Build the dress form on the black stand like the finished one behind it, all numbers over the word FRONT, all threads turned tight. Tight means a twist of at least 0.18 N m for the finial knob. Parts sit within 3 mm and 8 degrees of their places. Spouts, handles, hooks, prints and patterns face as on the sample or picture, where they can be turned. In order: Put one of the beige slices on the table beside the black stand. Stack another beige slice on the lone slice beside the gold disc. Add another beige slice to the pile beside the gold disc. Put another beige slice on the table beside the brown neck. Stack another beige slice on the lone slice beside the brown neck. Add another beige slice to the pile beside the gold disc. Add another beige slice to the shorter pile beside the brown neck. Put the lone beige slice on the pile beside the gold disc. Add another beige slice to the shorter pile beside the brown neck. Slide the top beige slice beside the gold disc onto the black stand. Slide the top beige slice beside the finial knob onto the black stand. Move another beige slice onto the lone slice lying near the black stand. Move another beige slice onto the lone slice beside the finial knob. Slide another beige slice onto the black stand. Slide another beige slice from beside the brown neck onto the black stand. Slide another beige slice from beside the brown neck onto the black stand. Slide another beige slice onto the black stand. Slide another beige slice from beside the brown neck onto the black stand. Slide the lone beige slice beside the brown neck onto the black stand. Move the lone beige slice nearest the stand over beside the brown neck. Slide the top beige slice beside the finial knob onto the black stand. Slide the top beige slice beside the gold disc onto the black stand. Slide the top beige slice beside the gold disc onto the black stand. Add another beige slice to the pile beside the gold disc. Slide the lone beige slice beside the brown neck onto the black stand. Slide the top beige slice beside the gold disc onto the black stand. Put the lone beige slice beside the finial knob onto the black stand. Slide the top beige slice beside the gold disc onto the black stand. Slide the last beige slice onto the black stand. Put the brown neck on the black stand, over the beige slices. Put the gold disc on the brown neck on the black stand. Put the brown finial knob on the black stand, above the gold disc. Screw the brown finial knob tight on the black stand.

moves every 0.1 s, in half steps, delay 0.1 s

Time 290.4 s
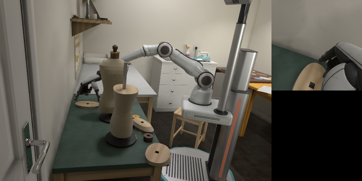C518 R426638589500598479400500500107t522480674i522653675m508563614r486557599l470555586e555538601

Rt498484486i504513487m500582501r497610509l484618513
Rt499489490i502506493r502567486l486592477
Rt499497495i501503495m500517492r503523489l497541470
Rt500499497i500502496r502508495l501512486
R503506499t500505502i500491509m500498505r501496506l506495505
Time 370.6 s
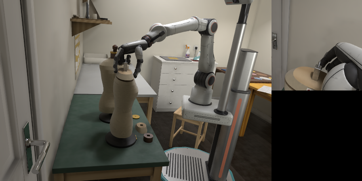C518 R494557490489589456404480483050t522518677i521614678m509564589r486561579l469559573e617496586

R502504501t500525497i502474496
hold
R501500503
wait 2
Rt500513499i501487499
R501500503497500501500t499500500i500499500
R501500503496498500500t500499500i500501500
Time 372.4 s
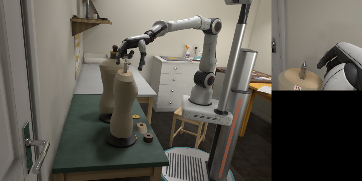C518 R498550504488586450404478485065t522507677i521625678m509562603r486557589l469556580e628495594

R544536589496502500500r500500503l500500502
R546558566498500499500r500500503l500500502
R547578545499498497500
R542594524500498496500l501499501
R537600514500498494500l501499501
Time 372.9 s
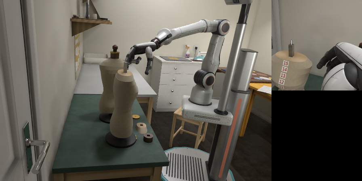C518 R509562523487583447404476487065t522507677i521625678m509562605r486557593l469556584e643495600

R528602506501498492500
R522602504502496490500
R516602502502496490500
R514604503501498492500
R512604502501498492500
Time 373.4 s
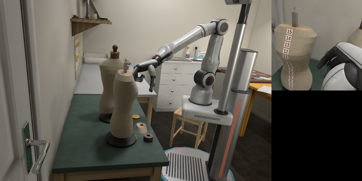C518 R517586524493584446403482484065t522507677i521625678m509562605r486557593l470555584e639495598

R511602500501498492500
R511602500503498493500
R513600499502498494500
R513598499501500496500
R513598499501500496500
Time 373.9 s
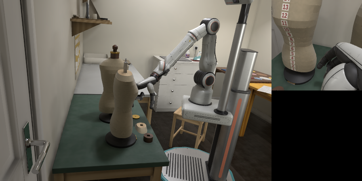C518 R520614524501585448402490482065t522507677i521625678m509562605r486557593l470555584e620495592

R511582500501500496500
R506566500
R504544500500502500500
R504528501
R503512503
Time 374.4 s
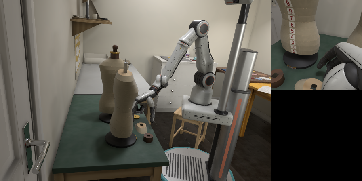C518 R523637524504585448402493482065t522507677i521625678m509562605r486557593l470555584e603500585

R501502503
hold
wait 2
R500510500t500503500i501498500
R500522500t500508500i501492500
R500528500t499512500i500488500
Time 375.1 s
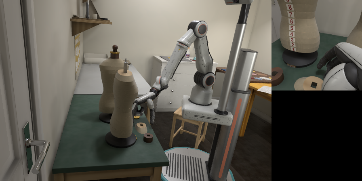C518 R523640524503585448402493482064t522508677i521625678m509562605r486557593l470555584e600501585

R499522502t500511500i500488500
R501516503t500510500i500488500
R501508503t500510500i500488500
Rt499509500i500488500
Rt499510500i500488500
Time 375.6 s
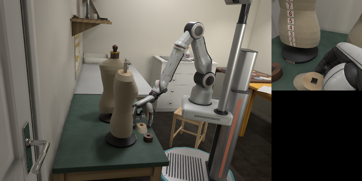C518 R523645523504585448402493482043t522521677i521608678m509562605r486557593l470555584e595503583

R502502501t498500500i500499500
Rt499515497i501486496m500500498r500500498l500500498
Rt501530493i504472491m500500495r500500496l500500496
Rt502542489i506461487r500500496l501500496
Ri505463488m500500495r500500496l501501496
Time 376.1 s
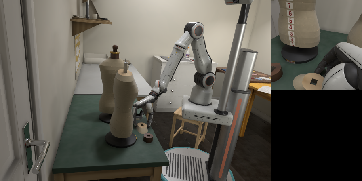C518 R523646523504585448402494482035t523525677i521600678m509562603r486557592l470555583e595503583

Rt502542488i505461487m500500496r500500496l501501496
Rm500500496r500500496
Rm500500496r500501496l500501497
Ri505460487m500500496r499501496l500501497
R502498501t501541489m500500496r499501496l500501497
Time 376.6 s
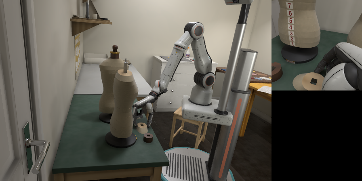C518 R523646523504585448402493482033t524527676i523601678m509562596r487557585l470557577e595503583

R502482501m500500496r499501497l500501497
R502460501
R500428500499498502500t503541489m500502498r500502498l500501498
R496404499497496501500
R495392496496496500500
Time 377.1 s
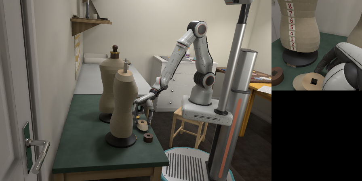C518 R523638523503585448402493482033t522527676i523601678m509562590r486559581l469558573e603500585

R496392494496496500500t505541489m500501499r499502499l500501500
R496392492496496500500
R496394492496496500500
R496394492496496500500
R497394490496496500500
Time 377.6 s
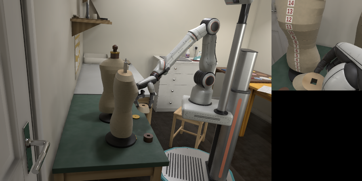C518 R522612521504584445402491480034t523527677i523601678m509564589r485561580l469560572e624495593

R497394490496496500500
R498394489496498500500
R498396489
R499394487498498499500
R496396483
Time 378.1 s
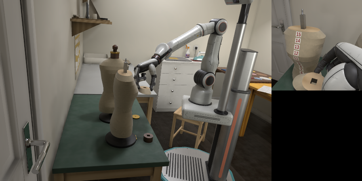C518 R520581518504582442403489478034t523527677i523601678m509564589r485561580l468560572e638495598

R491398478
R485400473500500500500
R478402468
R471406463503502499500t505541488
R466410460
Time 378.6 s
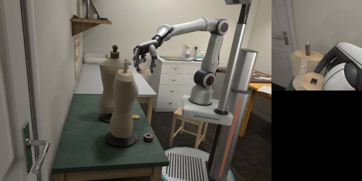C518 R517554511504582443403490478034t523527677i523601678m509564589r485561580l468560572e639495599

R462414454502502501500
R454422451503504499500
R443436447503506499500
R434452448504506500500
R440480454504504500500
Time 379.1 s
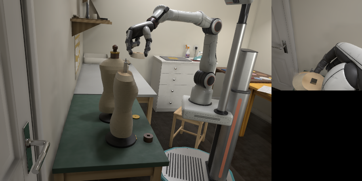C518 R506534499504584446402492480034t524527676i523601678m509564589r485561580l468560572e624495592

R455504466502504501500
R477516483
R494516498
hold
R503502503
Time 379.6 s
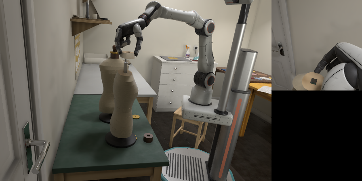C518 R494533490504586449402494483034t524527676i523601678m509564589r485561580l468560572e612497585

hold
hold
R496498500502502501500
R492500499
R494510498
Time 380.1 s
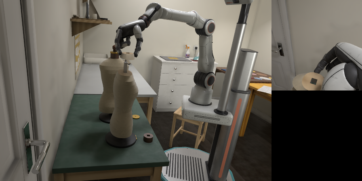C518 R494534490503585448402493483034t524527676i523601678m509564589r485561580l468560572e612497585

R497516501
R501518503
R501518503
R502516501
R503516503
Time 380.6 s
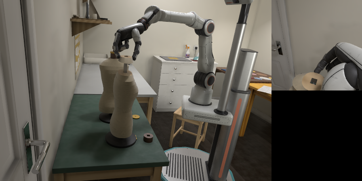C518 R492538489503586449402493484034t524527676i523601678m509564589r485561580l468560572e612497584

R503518503
R501522503
R502540501t505541489
R502552501
R501542503
